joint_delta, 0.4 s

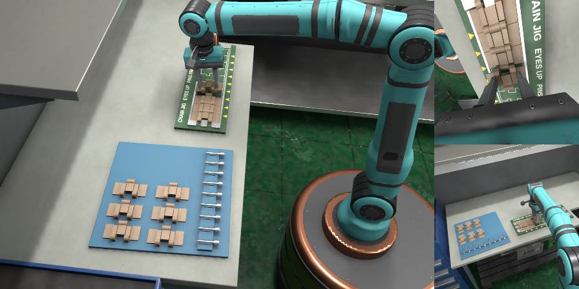R joints 21 4 99 -2 87 78, 612 -223 52, -17 3 -99, 97 -15 -17, 40. Camera 684 813 896, -7 -68 -73, -100 6 5

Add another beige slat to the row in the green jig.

R500497511501488500490
